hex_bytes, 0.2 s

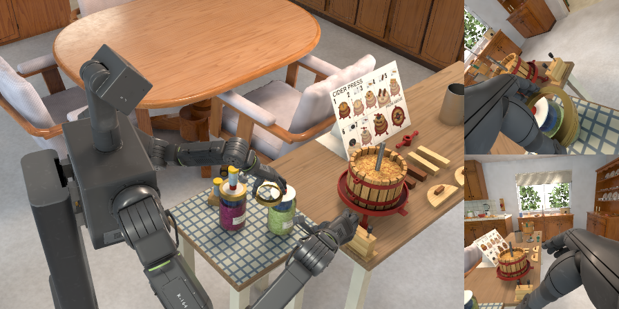R 258 1006 981, -8 62 78, 90 -29 32, 81, tips 13 -10 103, 18 89 104, 3 90 105, -11 90 102, -24 88 86. L 130 1225 1314, 4 100 0, -99 4 -15, 81, tips 13 5 104, 19 -91 103, 3 -91 104, -11 -87 102, -24 -85 87. Base. Camera 1441, 1 63 78, 100 -1 0

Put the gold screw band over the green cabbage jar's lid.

7FE8048028008008000008008008008008008008008008008008008008008008006EA67D7FD8037FD76E253800800800800800800800800800800800800800800800800800800
